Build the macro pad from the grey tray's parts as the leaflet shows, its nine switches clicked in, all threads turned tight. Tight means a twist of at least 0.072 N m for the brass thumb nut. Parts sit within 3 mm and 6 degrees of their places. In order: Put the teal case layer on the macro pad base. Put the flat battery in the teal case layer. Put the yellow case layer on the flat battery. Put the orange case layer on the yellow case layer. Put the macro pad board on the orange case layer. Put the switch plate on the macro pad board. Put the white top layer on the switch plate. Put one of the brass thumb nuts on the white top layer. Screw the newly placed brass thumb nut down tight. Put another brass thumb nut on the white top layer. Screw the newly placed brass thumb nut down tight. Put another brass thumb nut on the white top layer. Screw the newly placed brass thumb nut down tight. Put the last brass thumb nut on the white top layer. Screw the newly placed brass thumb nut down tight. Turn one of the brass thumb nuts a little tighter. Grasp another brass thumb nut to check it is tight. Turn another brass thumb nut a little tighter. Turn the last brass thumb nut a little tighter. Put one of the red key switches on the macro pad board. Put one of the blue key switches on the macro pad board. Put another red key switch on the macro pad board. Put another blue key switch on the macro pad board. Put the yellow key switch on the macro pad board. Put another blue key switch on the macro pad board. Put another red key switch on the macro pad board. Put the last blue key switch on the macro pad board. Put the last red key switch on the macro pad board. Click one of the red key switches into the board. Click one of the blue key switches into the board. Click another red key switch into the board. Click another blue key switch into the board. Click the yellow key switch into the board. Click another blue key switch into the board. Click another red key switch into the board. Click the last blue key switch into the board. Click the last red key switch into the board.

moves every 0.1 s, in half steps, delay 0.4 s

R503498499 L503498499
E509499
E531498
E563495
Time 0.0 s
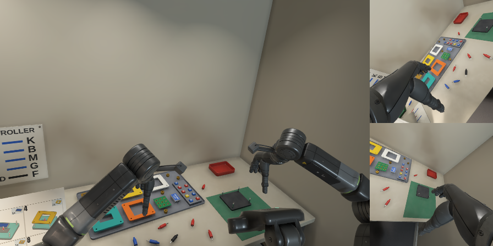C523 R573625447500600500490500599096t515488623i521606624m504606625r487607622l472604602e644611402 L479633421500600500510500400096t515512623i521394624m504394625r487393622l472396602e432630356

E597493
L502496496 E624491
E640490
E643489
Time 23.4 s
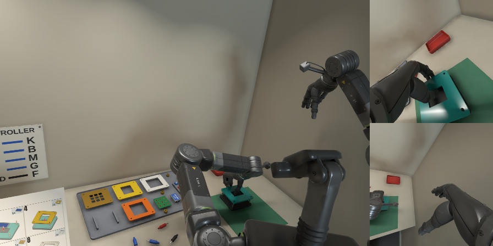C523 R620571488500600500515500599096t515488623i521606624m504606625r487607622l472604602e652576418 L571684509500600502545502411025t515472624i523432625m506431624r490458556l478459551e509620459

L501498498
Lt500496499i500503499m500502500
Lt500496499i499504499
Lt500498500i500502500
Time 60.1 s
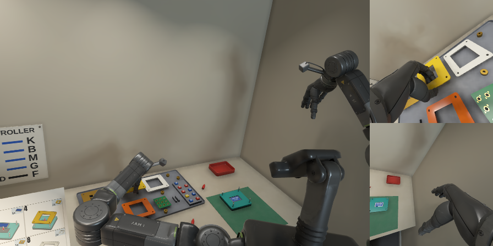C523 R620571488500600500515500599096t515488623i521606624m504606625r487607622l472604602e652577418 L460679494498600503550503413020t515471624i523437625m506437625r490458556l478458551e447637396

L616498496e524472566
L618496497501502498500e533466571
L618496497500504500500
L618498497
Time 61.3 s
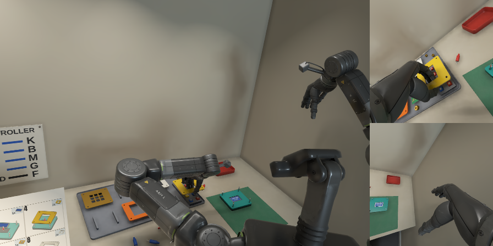C523 R620571488500600500515500599096t515488623i521606624m504606625r487607622l472604602e652576418 L526675493499600503547503412020t515471624i523437625m506437625r490458556l478458551e467622434

L618498497500502500500e606484550
L612498497
L604502496500502500500
L585504497
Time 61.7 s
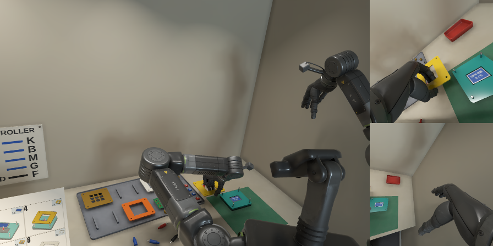C523 R620571488500600500515500599096t515488623i521606624m504606625r487607622l472604602e652576418 L548675493499600503545503411020t515471624i523437625m506437625r490458556l478458551e484619448

L557506497501502498500
L530504497
hold
hold
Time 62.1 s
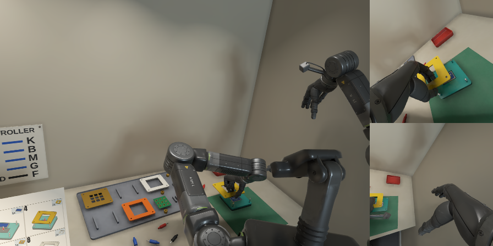C523 R621571488500600500515500599096t515488623i521606624m504606625r487607622l472604602e652576418 L571675493498600502544503410020t515471624i523437625m506437625r490458556l478458551e505617457

hold
hold
L501498498
hold
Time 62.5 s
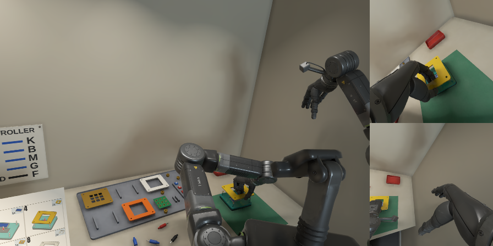C523 R621571488500600500515500599096t515488623i521606624m504606625r487607622l472604602e652576418 L579677492499600502543503410020t515471624i523437625m506437625r490458556l478458551e512619459

hold
L498498499
hold
hold
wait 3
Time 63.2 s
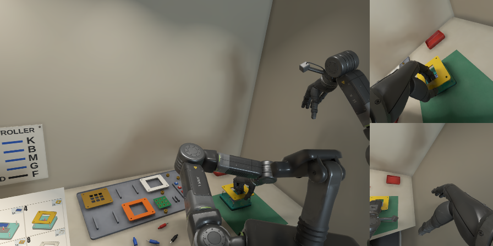C523 R621571488500600500515500599096t515488623i521606624m504606625r487607622l472604602e652576418 L579677492499600502543502410020t515471624i523437625m506437625r490458556l478458551e512619459

hold
L499504497501500503500
L499512497
L501522498501502503500
L501524498e506504502
L501522498e506504502
L501516498e499508502
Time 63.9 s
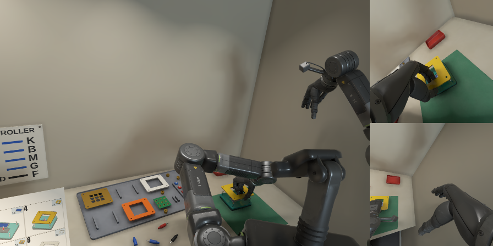C523 R620571488500600500515500599096t515488623i521606624m504606625r487607622l472604602e652576418 L578678493498600503543503410020t515471624i523437625m506437625r490458556l478458551e512619459

L499518497
L498520499498500499500
L498518499494500498500
L500508500493500496500
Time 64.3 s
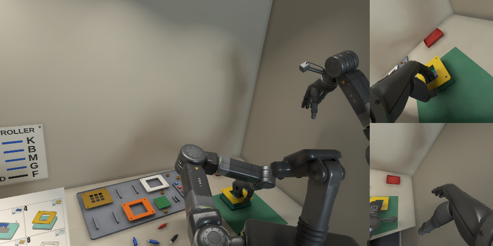C523 R620571488500600500515500599096t515488623i521606624m504606625r487607622l472604602e652576418 L578683493498600503542504410020t515471624i523437625m506437625r490458556l478458551e513620459

L500502500495500496500
hold
hold
hold
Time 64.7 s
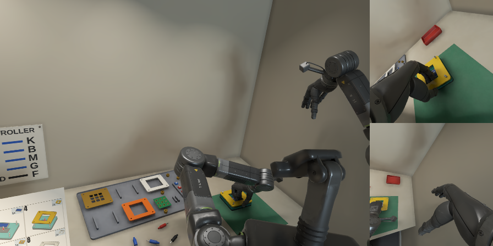C523 R621571488500600500515500599096t515488623i521606624m504606625r487607622l472604602e652576418 L578686493498600501542501409020t515471624i523437625m506437625r490458556l478458551e513623460

Lt500494498i500503499m500503499
Lt500499500i500499500m500500501
Lt500501500m500499500
Lt500501500i500498500m500498500
Lt500502500i500497500m500497500
Lt500502500i500496500m500496500
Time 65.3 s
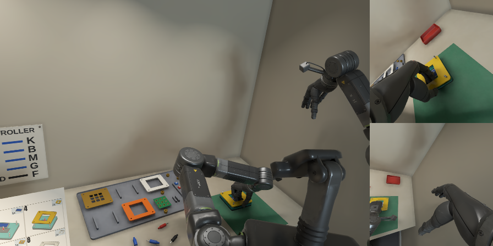C523 R620571488500600500515500599096t515488623i521606624m504606625r487607622l472604602e652576418 L578686493500600499542499409020t515472624i523437625m506437625r490458556l478458551e512623460

Lt500503500i500494501m500494500
Li500494501
Li500494501m500496500
Lm500499500
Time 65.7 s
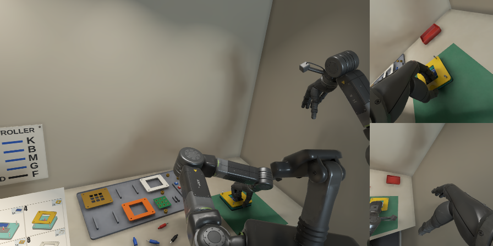C523 R621571488500600500515500599096t515488623i521606624m504606625r487607622l472604602e652576418 L578687493500600499542499409024t515474624i523436624m506436625r490458556l478458551e512623460

L499498497m500501500
L499494497i501496501
L499482497i501498500m500500501r500500501l500500501
L501466498i501500500r500501502
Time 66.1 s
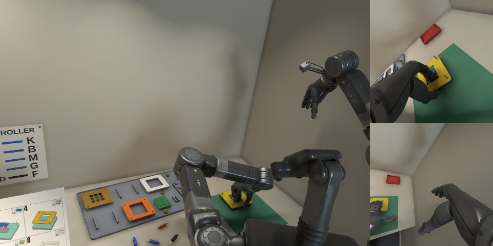C523 R621571488500600500515500599096t515488623i521606624m504606625r487607622l472604602e652576418 L578686493500600499542499409031t515477624i523432625m506430625r490458556l478458551e512623460

L501456498i500501500m500499500r500501504l500501504
L501454498503500499500l501503504
L499464497r500501506l501502505
L499482497l500500503
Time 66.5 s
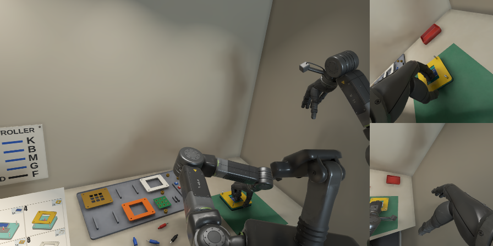C523 R620571488500600500515500599096t515488623i521606624m504606625r487607622l472604602e652576418 L578686493500600499542499409033t515477624i524428625m506430625r490458556l478458551e512623460

Lr500500504l500499503
Lr500500502l501500502
Lr500500502l501501502
hold
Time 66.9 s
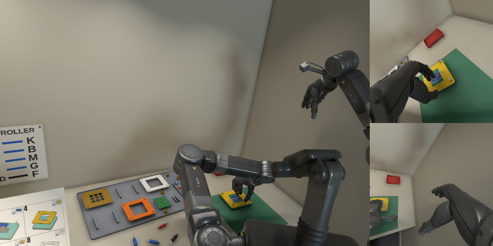C523 R620571488500600500515500599096t515488623i521606624m504606625r487607622l472604602e652576418 L578678493500600500542500409033t515477624i524429625m506430625r490459561l478461555e511619459

hold
hold
hold
L486496498t500499500e487494496
L468494496t500494499i500503500m500502500r500500499l500500499e473492492
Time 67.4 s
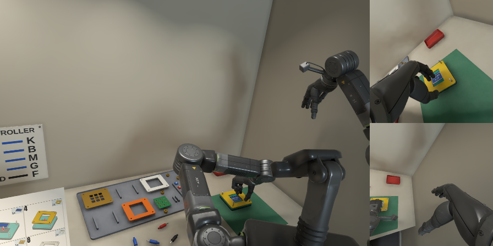C523 R620571488500600500515500599096t515488623i521606624m504606625r487607622l472604602e652576418 L578677493500600500542500409033t515477624i524429625m506430625r490460566l479461559e511619459

L437494493t500498500i500502500m500501500r500500501l501500500e440496484
L413496490500498500500t500497500r501500500e420500475
L395496488t501494499i499503499m500503499r500500499l500499499e404500464
L386496488502498501500t500499500i500501500m500500501r499500500l500500501
L385498487501498503500t500496499i500503500m500502500r500500499l500500499
L382498489501496503500t499504501i500499501m500500501r500500501l500500501
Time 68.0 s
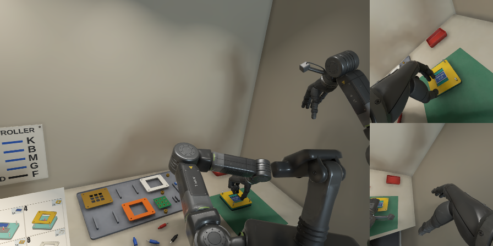C523 R621571488500600500515500599096t515488623i521606624m504606625r487607622l472604602e652576418 L572677492500600500542500409028t515474624i524431625m506431625r490460565l479461559e505618457

L384498489i500499500
L384498489500496500500e407514423
L385498487
L385496487
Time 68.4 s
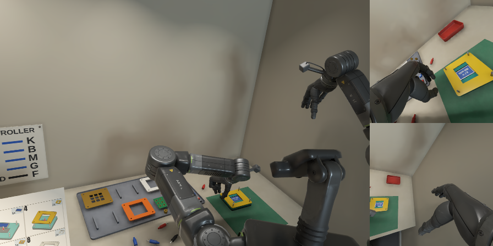C523 R620571488500600500515500599096t515488623i521606624m504606625r487607622l472604602e652576418 L550676490500600501544501410024t515471624i524433625m506432625r490460565l479461559e485619448

L385496487501498503500
L385498487501496503500
L386498488
L386498490
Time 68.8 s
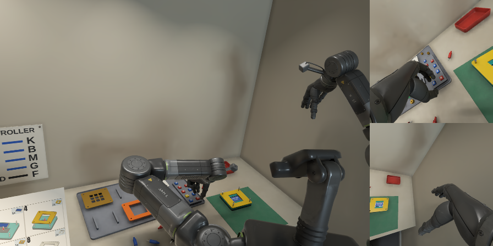C523 R620571488500600500515500599096t515488623i521606624m504606625r487607622l472604602e652577418 L527677488500600501546501411027t515474624i524432625m506432626r490460566l478461560e466623433

L384498489500498500500
L386498488502496501500
L386498488
L388500489
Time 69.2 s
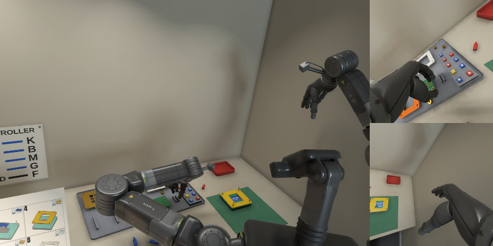C523 R620571488500600500515500599096t515488623i521606624m504606625r487607622l472604602e652577418 L504677486499600501547502412028t515474625i524432625m506432626r490460566l478461560e453630414

L399510488499498502500
L417520491
L444524493
L468520494502498501500e500512479
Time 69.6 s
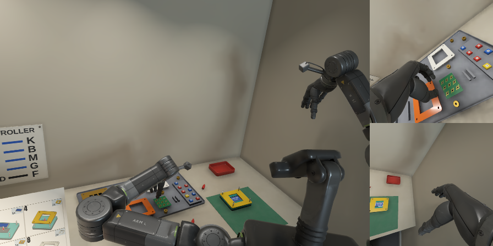C523 R620571488500600500515500599096t515488623i521606624m504606625r487607622l472604602e652577418 L480677484499600502549502413028t515474625i524432625m506432626r490460566l478461560e447636397

L489510496e501510490
Le503504499
hold
hold
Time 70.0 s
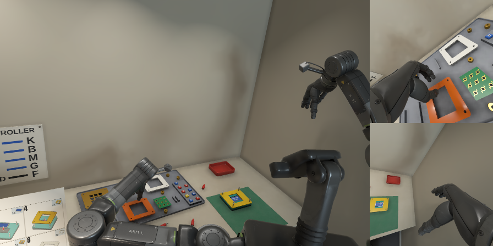C523 R620571488500600500515500599096t515488623i521606624m504606625r487607622l472604602e652577418 L463680482499600502549502413028t515474625i524432625m506432626r490460566l478461560e445639387

hold
hold
hold
hold
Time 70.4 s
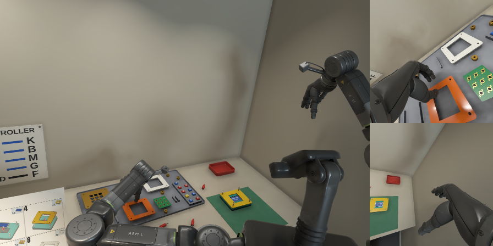C523 R620571488500600500515500599096t515488623i521606624m504606625r487607622l472604602e652577418 L461682482499600502550503413028t515474625i524432625m506432626r490460566l478461560e445640386

L503496499
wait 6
L503506497
L503516497
L501526496
L501528496
L503522497
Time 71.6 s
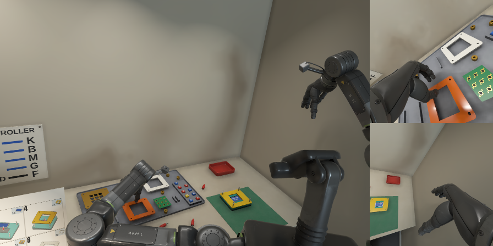C523 R620571488500600500515500599096t515488623i521606624m504606625r487607622l472604602e652577418 L462682482499600502550503413028t515474625i524432625m506432626r490460566l478461560e445640386

L503514499
hold
L501500498
hold
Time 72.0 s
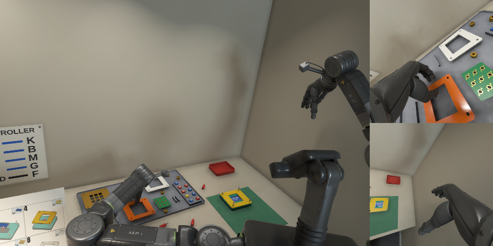C523 R620571488500600500515500599096t515488623i521606624m504606625r487607622l472604602e652577418 L462687482499600502550503413028t515474625i524432625m506432626r490460566l478461560e445640386

hold
hold
Lt500496500i500502500m500503500
Lt500494500i500504500m500506500
Li500504500
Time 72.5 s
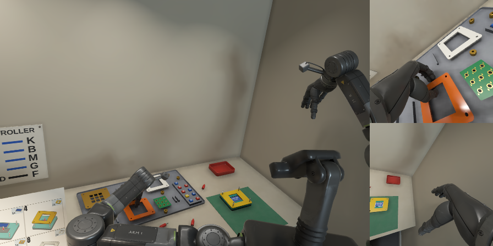C523 R620571488500600500515500599096t515488623i521606624m504606625r487607622l472604602e652577418 L462689482499600502550503413028t515474625i524432625m506432626r490460566l478461560e445640385

Lt500495500i500504500m500506500
Lt500495500i500504500m500506500
Lt500500499i500504500m500501499
Lt500500499i500505500
Lt501494498i500501499m500504498
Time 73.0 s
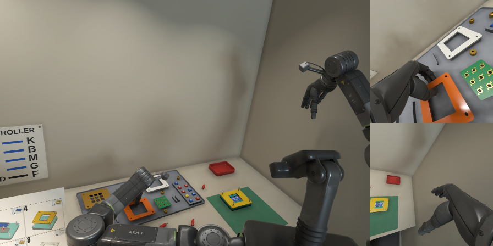C523 R620571488500600500515500599096t515488623i521606624m504606625r487607622l472604602e652577418 L462689482499600502550503413018t515469625i524436625m506437626r490460566l478461560e445640385

Lt501487497i499502499m500507498r500500498l501500498
Lt502483496i499503499m499508498r500500497
Li499505498m499508497l501500497
Lt501486496i499506498m499509497r500500497
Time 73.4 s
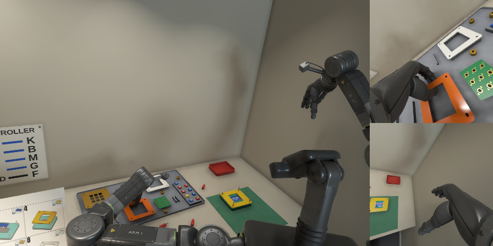C523 R620571488500600500515500599096t515488623i521606624m504606625r487607622l472604602e652577418 L462689482499600502550503413016t515470624i524440626m506439625r490460566l478461560e445640385

Li499507498m500509496r500500497l501500497
Li499506498r500500497
hold
Lt500486496r500499497l500500498
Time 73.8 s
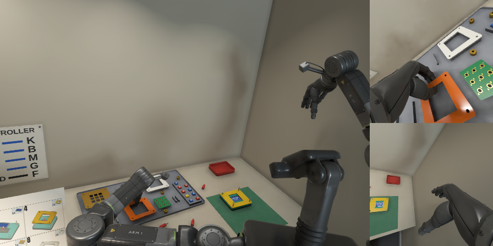C523 R620571488500600500515500599096t515488623i521606624m504606625r487607622l472604602e652577418 L462689482499600502550503413014t515467624i523438625m506439626r490460563l479461557e445640385

L503494499
L503492499
L501486498r500499498l500499498
L501480498
L504470499
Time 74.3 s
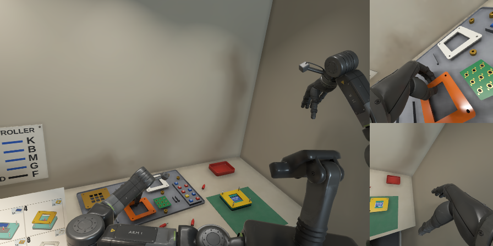C523 R620571488500600500515500599096t515488623i521606624m504606625r487607622l472604602e652577418 L462689482499600502550503413014t515468625i523438625m507440626r490460560l479461554e445640385

L510462501r499499499l500499499
L526454504
L547450510
L572454516499502502500
